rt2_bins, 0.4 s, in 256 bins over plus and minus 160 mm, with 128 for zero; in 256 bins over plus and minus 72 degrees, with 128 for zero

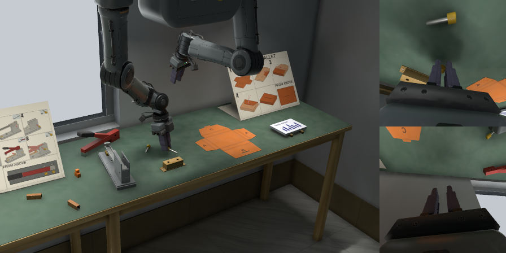R 336 -221 267, 37 -3 -93, -16 98 -9, 22. L 195 -68 37, -17 -10 -98, 34 -94 3, 14. Base. Camera -1145 941 970, 68 -58 -45, -63 -77 4

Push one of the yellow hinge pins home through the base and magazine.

0 124 134 126 128 128 131 194 128 132 143 126 123 130 255 128 128 128
